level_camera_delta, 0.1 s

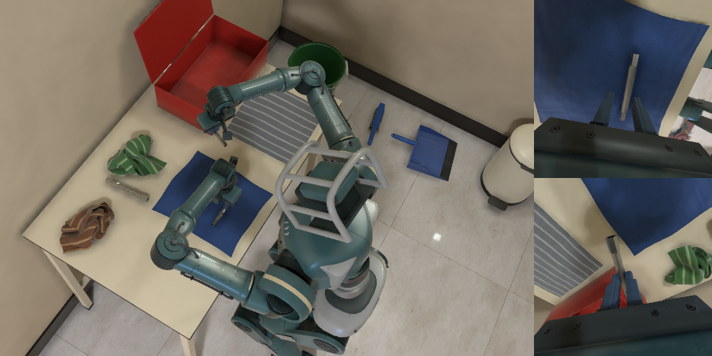R -59 1588 1014, -10 98 15, -80 1 -59, 11. L -24 1706 816, -1 100 1, 83 1 -56, 32. Base. Camera 1758, 6 88 47, 100 -7 0

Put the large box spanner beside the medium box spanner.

R499500500500500500489 L479489498499515502501 B500500500
